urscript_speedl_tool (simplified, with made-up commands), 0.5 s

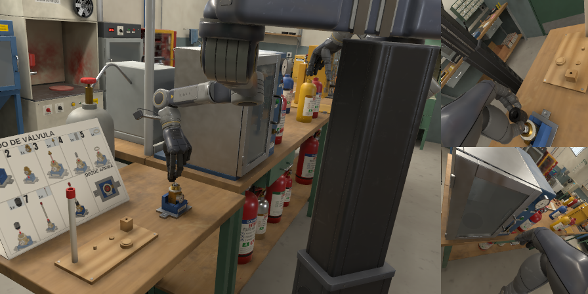R 367 142 1317, 0 100 0, -36 0 93, 96, tips 15 -12 123, 21 106 124, 4 106 125, -13 107 122, -28 104 102. L -120 450 1055, 0 100 0, -46 0 89, 19, tips 15 -29 124, 24 -63 125, 6 -63 125, -10 -43 56, -22 -42 51. Base. Camera 596, 2 32 95, 100 -8 0

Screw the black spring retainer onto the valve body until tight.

right: speedl(in_tool([0.000, -0.001, 0.000, 0.00, 0.00, 0.00]), a=5)
right: rq_move(0)
right: set_thumb([0.000, 0.000, 0.000])
right: set_index([0.000, 0.000, 0.000])
right: set_middle([0.000, 0.000, 0.000])
right: set_ring([0.000, 0.000, 0.000])
right: set_little([0.000, 0.000, 0.000])
left: speedl(in_tool([-0.029, 0.017, 0.007, 0.00, 0.00, -0.10]), a=5)
left: rq_move(243)
left: set_thumb([0.000, 0.000, 0.000])
left: set_index([0.000, 0.000, 0.000])
left: set_middle([0.000, 0.000, 0.000])
left: set_ring([0.000, 0.000, 0.000])
left: set_little([0.000, 0.000, 0.000])
set_base([0.000, 0.000, 0.000])
